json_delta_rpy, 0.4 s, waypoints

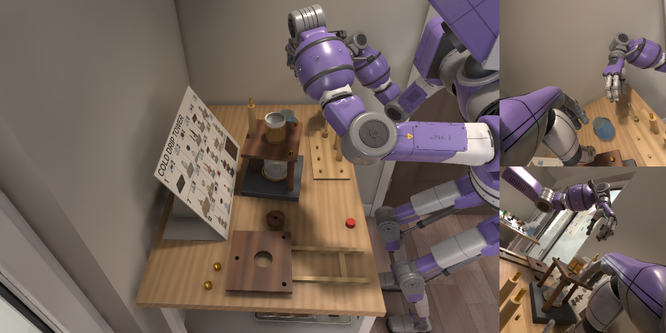R 405 -294 197, 38 47 -80, 49 63 60, 76, tips 15 1 125, 24 92 126, 6 92 126, -10 40 66. L 501 -124 344, -1 -4 -100, -13 99 -4, 36, tips 15 -22 124, 24 -73 126, 6 -72 125, -10 -40 66. Base. Camera 570 764 827, 8 -73 -68, -100 -6 -5

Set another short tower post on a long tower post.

{"right": {"position": {"x": 2.8, "y": 1.3, "z": -0.8}, "rotation": {"roll": -0.1, "pitch": 0.2, "yaw": 0.0}, "thumb": {"thumb_x": -0.1, "thumb_y": 0.1, "thumb_z": 0.0}, "index": {"index_x": 0.0, "index_y": 0.2, "index_z": 0.0}, "middle": {"middle_x": 0.0, "middle_y": 0.2, "middle_z": 0.0}, "ring": {"ring_x": 0.0, "ring_y": 0.0, "ring_z": 0.1}}, "left": {"position": {"x": 3.1, "y": 1.5, "z": -1.4}, "rotation": {"roll": -0.1, "pitch": 0.2, "yaw": 0.0}, "thumb": {"thumb_x": 0.2, "thumb_y": 0.3, "thumb_z": -0.1}, "index": {"index_x": 0.0, "index_y": -0.1, "index_z": 0.0}, "middle": {"middle_x": 0.0, "middle_y": 0.3, "middle_z": 0.0}, "ring": {"ring_x": 0.0, "ring_y": 0.0, "ring_z": 0.1}}, "base": {"forward": -15.6, "left": -6.0, "turn_left": 0.1}}
